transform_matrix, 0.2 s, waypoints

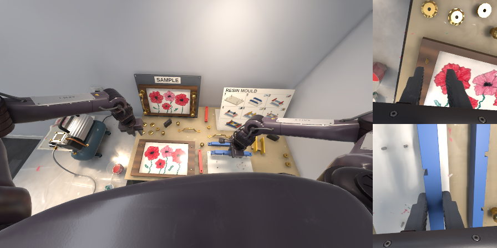R 322 -295 84, 0 0 -100, 98 -17 0, 19. L 481 230 144, 0 0 -100, 0 -100 0, 30. Base. Camera 124 -9 790, 51 -7 -86, -13 -99 0
right matrix: 0.174 0.985 -0.001 0.322 0.985 -0.174 0.000 -0.295 0.000 -0.001 -1.000 0.084; gripper: 0.019
left matrix: 1.000 0.001 -0.005 0.481 0.001 -1.000 0.004 0.230 -0.005 -0.004 -1.000 0.144; gripper: 0.030
base: 0.000 0.000 0.000

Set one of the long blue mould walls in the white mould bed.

right matrix: 0.166 0.986 -0.001 0.323 0.986 -0.166 0.000 -0.296 0.000 -0.001 -1.000 0.069; gripper: 0.000
left matrix: 1.000 0.001 -0.003 0.482 0.001 -1.000 0.002 0.230 -0.003 -0.002 -1.000 0.144
